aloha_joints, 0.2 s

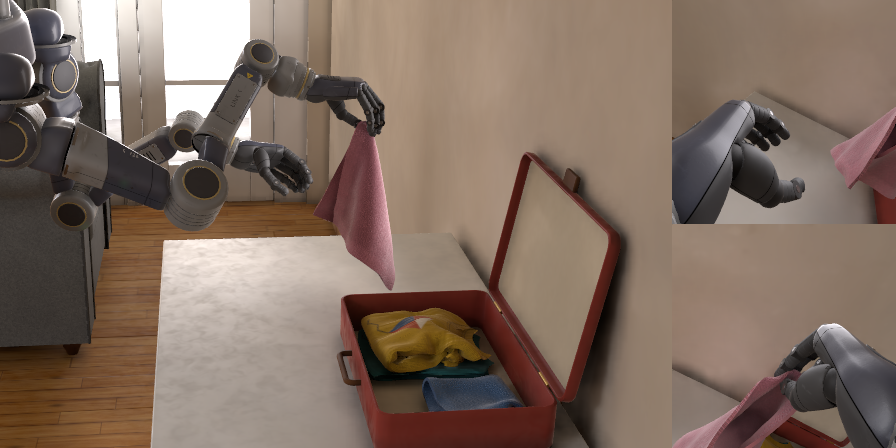R joints -1 72 -49 75 2 -80 50, 678 10 344, 50 -3 -87, 87 -3 50, 0, tips 7 48 121, 18 56 125, 4 62 128, -12 53 122, -27 53 109. L joints 51 17 -60 114 5 -57 76, 559 144 195, 56 -61 -56, -76 -65 -6, 50, tips 15 -15 124, 21 -79 126, 4 -79 125, -12 -79 121, -27 -81 109. Torso joints 550. Base. Camera 366 -1838 858, 13 93 -35, 99 -13 2
[0.891, 0.294, -1.052, 1.990, 0.083, -0.987, 1.328, 0.52, 0.015, -0.015, 0.124, 0.021, -0.079, 0.126, 0.004, -0.079, 0.125, -0.012, -0.079, 0.121, -0.027, -0.081, 0.109, -0.013, 1.249, -0.859, 1.314, 0.026, -1.405, 0.867, 0.00, 0.007, 0.048, 0.121, 0.018, 0.056, 0.125, 0.004, 0.062, 0.128, -0.012, 0.053, 0.122, -0.027, 0.053, 0.109, 0.550, 0.000, 0.000, 0.000]

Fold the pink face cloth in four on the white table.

[0.812, 0.258, -1.030, 1.992, -0.056, -0.992, 1.487, 0.47, 0.015, -0.020, 0.124, 0.021, -0.076, 0.126, 0.004, -0.077, 0.125, -0.012, -0.078, 0.121, -0.027, -0.080, 0.109, -0.030, 1.257, -0.861, 1.290, 0.008, -1.417, 0.888, 0.00, 0.020, 0.074, 0.106, 0.020, 0.036, 0.116, 0.005, 0.046, 0.120, -0.012, 0.051, 0.122, -0.027, 0.053, 0.109, 0.550, 0.000, 0.000, 0.000]
